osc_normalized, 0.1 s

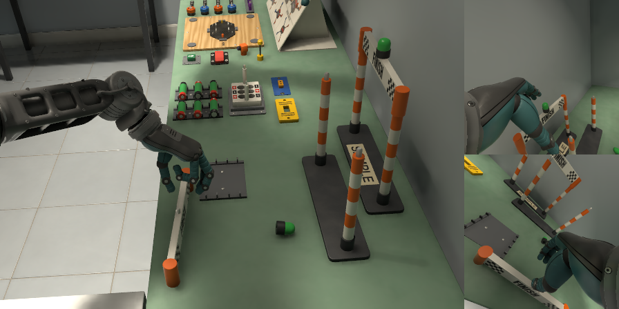R 194 -180 102, -1 -19 -98, 100 -9 0, 40, tips 15 19 124, 23 74 125, 7 75 125, -10 40 66. L 509 54 380, 3 -53 -85, -81 48 -33, 96, tips 15 12 123, 21 -106 124, 4 -106 125, -13 -107 122. Camera 285 -943 757, 0 79 -61, 100 -4 -5

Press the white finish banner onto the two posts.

[-0.021, -0.012, -0.013, -0.030, -0.004, -0.001, 0.16, 0.000, 0.000, 0.000, 0.000, 0.000, 0.000, 0.000, 0.000, 0.000, 0.000, 0.000, 0.000, 0.000, 0.000, 0.000, 0.000, 0.000, 0.000, -1.00, 0.000, 0.000, 0.000, 0.000, 0.000, 0.000, 0.000, 0.000, 0.000, 0.000, 0.000, 0.000]
